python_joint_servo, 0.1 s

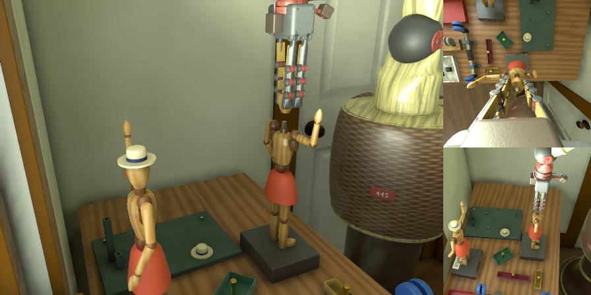R joints 25 -8 30 107 0 51 9, 434 -185 403, 0 0 -100, -55 -83 0, 31. Torso joints 362. Base. Camera 1137 104 577, -79 -50 -36, -54 84 -1
arm.servo_j([0.434, -0.139, 0.521, 1.861, 0.002, 0.893, 0.149])
arm.gripper.move(0.031)
torso.move(0.362)
base.move(0.000, 0.000, 0.000)

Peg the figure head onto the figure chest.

arm.servo_j([0.437, -0.130, 0.537, 1.868, 0.007, 0.859, 0.142])
arm.gripper.move(0.022)
